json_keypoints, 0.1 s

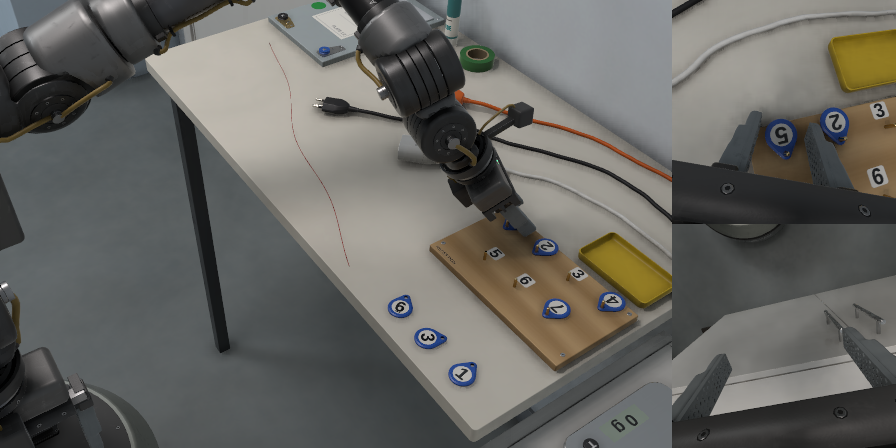R 504 85 118, 0 0 -100, 0 100 0, 110. L 429 763 31, 25 56 -79, 91 -42 0, 44. Camera 954 127 755, -61 39 -69, 54 84 -1
{"right": {"points": [504.4, 85.3, 237.8, 504.3, 20.2, 117.9, 504.4, 150.2, 117.8]}, "left": {"points": [398.3, 695.9, 125.4, 457.8, 749.5, 30.5, 399.7, 776.1, 30.6]}}

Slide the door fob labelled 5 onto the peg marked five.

{"right": {"points": [504.2, 85.1, 237.9, 504.2, 20.1, 117.9, 504.3, 150.1, 117.9]}, "left": {"points": [398.3, 696.2, 122.9, 457.9, 749.8, 28.1, 399.8, 776.4, 28.2]}}
